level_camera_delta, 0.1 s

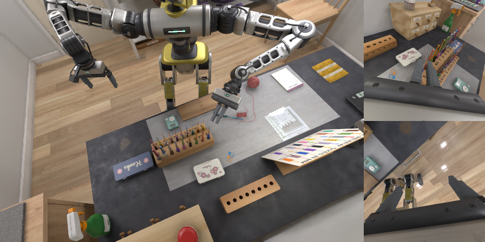R -419 581 525, 0 100 0, -100 0 6, 110. L 74 646 353, -50 45 -74, -83 0 56, 11. Base. Camera 835, -9 87 48, 99 10 0

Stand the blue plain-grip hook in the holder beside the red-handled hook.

R500500500 L520448508500500500540 B500500500
